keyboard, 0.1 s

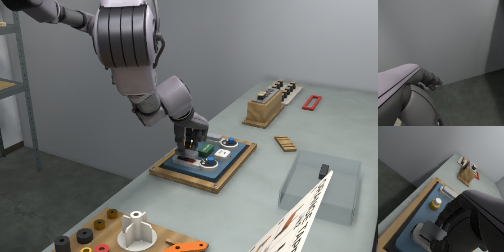R -1 503 993, -1 100 1, 46 0 89, 21, tips 15 29 124, 22 66 125, 5 66 125, -12 42 56, -28 40 52. L -262 435 1457, 0 100 0, -7 0 -100, 96, tips 15 12 123, 26 -105 124, 5 -106 125, -16 -106 122, -40 -102 103. Base. Camera 569, 1 40 92, 100 -1 0

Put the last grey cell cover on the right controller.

R> f2 i1 q1 j1 x15
